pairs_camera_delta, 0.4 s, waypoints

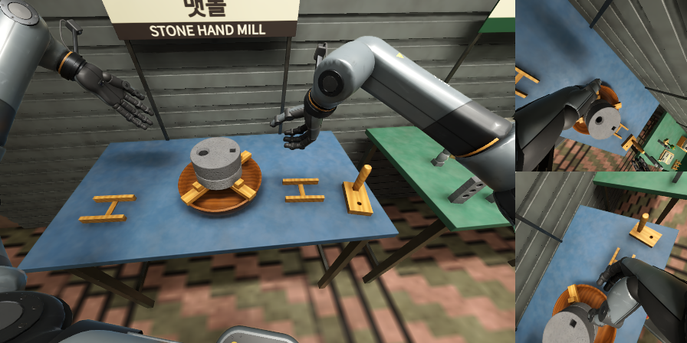R 68 -114 516, -74 14 66, 66 35 66, 46, tips 17 16 124, 26 78 125, 6 78 125, -15 78 121. L -307 -211 521, 98 14 13, 19 -45 -87, 27, tips 58 -103 74, 33 -140 100, 6 -153 101, -22 -144 97. Base. Camera 1376, 0 -70 -71

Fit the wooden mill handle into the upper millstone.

R: position x=+78 y=+17 z=+20 rotation rx=-1.5 ry=+4.3 rz=-17.6 grip=-5 thumb thumb_x=+0 thumb_y=+4 thumb_z=+0 index index_x=+0 index_y=-4 index_z=+0 middle middle_x=+0 middle_y=-2 middle_z=+0 ring ring_x=+0 ring_y=-2 ring_z=+0 | L: position x=+0 y=+0 z=+0 grip=-1 thumb thumb_x=+0 thumb_y=+0 thumb_z=+0 index index_x=+1 index_y=-2 index_z=-4 middle middle_x=+0 middle_y=+0 middle_z=+0 ring ring_x=+0 ring_y=+0 ring_z=+0 | base forward=+0 left=+0 turn_left=+0.0
